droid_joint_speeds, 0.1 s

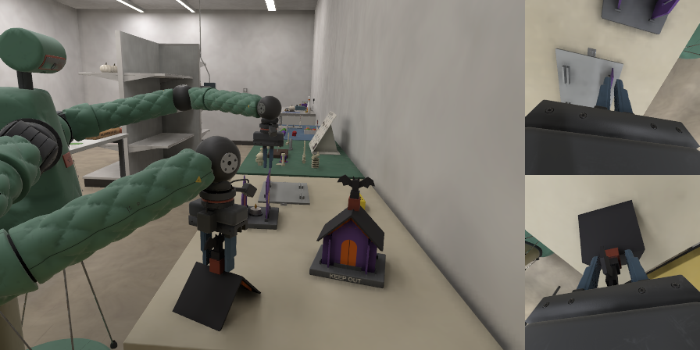R joints -39 73 55 120 85 -109 -21, 478 -673 93, 0 0 -100, 62 -79 0, 44. L joints 104 16 -98 84 -76 87 -50, 824 -95 152, 0 0 -100, -90 44 0, 8. Torso joints 551. Camera 306 -1327 435, 36 90 -24, 93 -37 2

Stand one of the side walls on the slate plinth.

[0.00, 0.00, 0.00, 0.00, 0.00, 0.00, -0.01, 0.60, -0.12, 0.23, -0.06, 0.01, -0.13, -0.07, -0.22, 0.92, 0.000]
